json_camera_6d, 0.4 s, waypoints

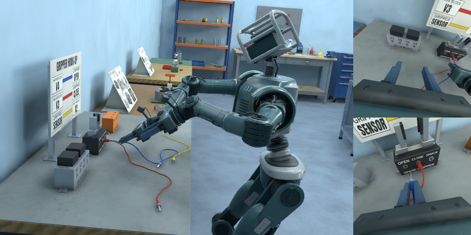R -231 98 1692, -87 43 24, 14 -25 96, 12. L -114 60 1441, -86 49 16, 4 -25 97, 54. Base. Camera 608, 7 -96 -25
{"right": {"position": [-0.231, 0.098, 1.692], "rotation": [-0.477, -0.865, -0.158, 0.142, -0.253, 0.957], "gripper": 0.012}, "left": {"position": [-0.114, 0.060, 1.441], "rotation": [-0.513, -0.837, -0.193, 0.043, -0.249, 0.967], "gripper": 0.054}, "base": [0.000, 0.000, 0.000]}

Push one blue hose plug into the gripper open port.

{"right": {"position": [-0.253, 0.112, 1.689], "rotation": [-0.479, -0.851, -0.214, 0.034, -0.261, 0.965], "gripper": 0.000}, "left": {"position": [-0.114, 0.061, 1.441], "rotation": [-0.513, -0.836, -0.193, 0.042, -0.249, 0.968], "gripper": 0.054}, "base": [0.000, 0.000, 0.000]}
